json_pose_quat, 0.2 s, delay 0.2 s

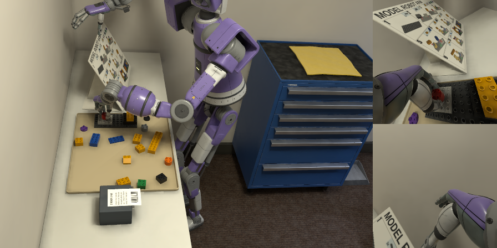R 476 -274 1206, 39 0 -92, 92 0 39, 96, tips 15 -12 123, 21 106 124, 4 106 125, -13 107 122. L 482 -34 906, 0 0 -100, -17 98 1, 25, tips 15 -28 124, 23 -68 125, 7 -67 125, -10 -42 56. Base. Camera 905 1318 1990, -42 -66 -62, -88 46 11
{"right": {"position": [0.476, -0.274, 1.206], "rotation": [0.140, 0.693, 0.692, 0.143], "gripper": 0.096, "thumb": [0.015, -0.012, 0.123], "index": [0.021, 0.106, 0.124], "middle": [0.004, 0.106, 0.125], "ring": [-0.013, 0.107, 0.122]}, "left": {"position": [0.482, -0.034, 0.906], "rotation": [0.001, 0.088, -0.996, -0.003], "gripper": 0.025, "thumb": [0.015, -0.028, 0.124], "index": [0.023, -0.068, 0.125], "middle": [0.007, -0.067, 0.125], "ring": [-0.010, -0.042, 0.056]}, "base": [0.000, 0.000, 0.000]}

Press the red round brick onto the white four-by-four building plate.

{"right": {"position": [0.475, -0.275, 1.206]}, "left": {"position": [0.483, -0.034, 0.900], "rotation": [0.001, 0.092, -0.996, -0.003], "gripper": 0.010, "thumb": [0.016, -0.042, 0.120], "index": [0.023, -0.063, 0.124], "middle": [0.006, -0.060, 0.123], "ring": [-0.010, -0.042, 0.057]}}
